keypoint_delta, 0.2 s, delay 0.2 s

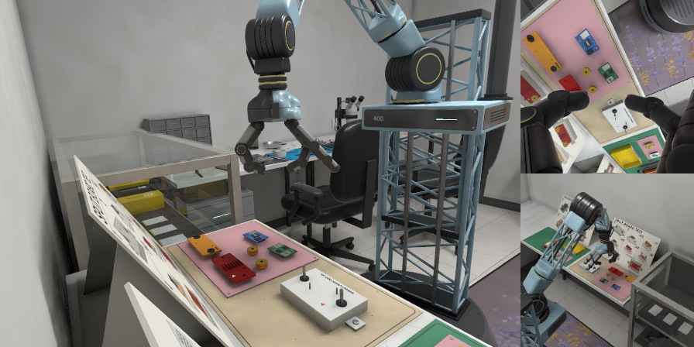R 26 169 699, -1 100 0, 100 1 2, 48, tips 0 -37 158, 30 123 159, 0 34 160, -30 123 159. Camera 357, -1 24 97, 100 6 0

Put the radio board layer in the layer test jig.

R507552478498499486504499513t500500500i500503497m500500500r500503497
